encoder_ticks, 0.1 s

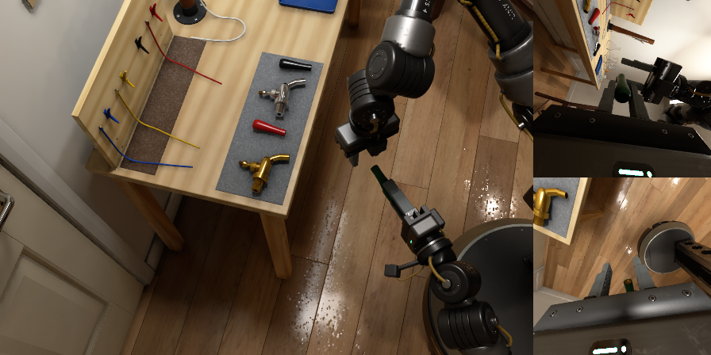R joints -16 132 25 131 -61 32 67, 371 -391 167, 0 3 -100, -100 4 0, 38. L joints 45 -11 -55 102 -39 -22 147, 370 -302 167, -1 -100 -2, 7 -3 100, 23. Torso joints 548. Camera 711 5 1231, -13 -39 -91, -87 48 -8
1867,3551,2327,3537,1353,2411,2809,38,2558,1921,1421,3214,1609,1801,3723,23,548

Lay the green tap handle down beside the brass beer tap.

1838,3580,2377,3563,1385,2414,2883,38,2557,1922,1420,3215,1610,1801,3722,0,548
